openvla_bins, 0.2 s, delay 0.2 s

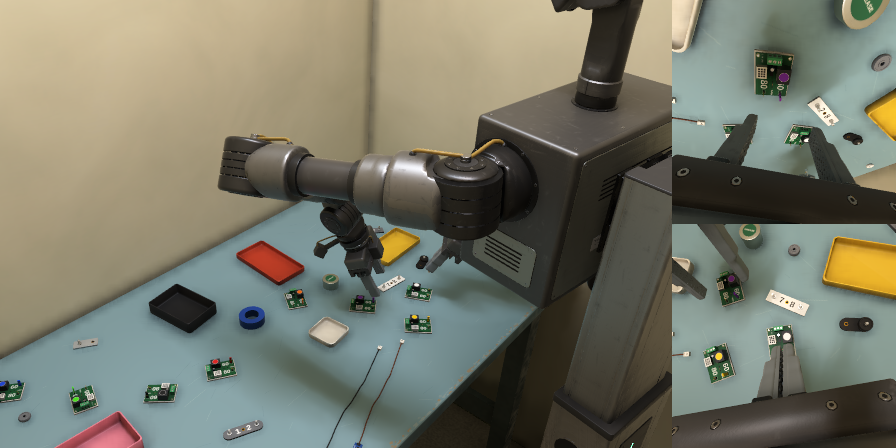R 224 97 1467, -50 66 56, 22 -53 82, 2. L 93 128 1439, 38 73 57, 19 -67 72, 62. Base. Camera 954, 1 -84 -54

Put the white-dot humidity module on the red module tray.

130 135 132 129 130 130 0 149 128 141 114 138 126 143 128 128 128
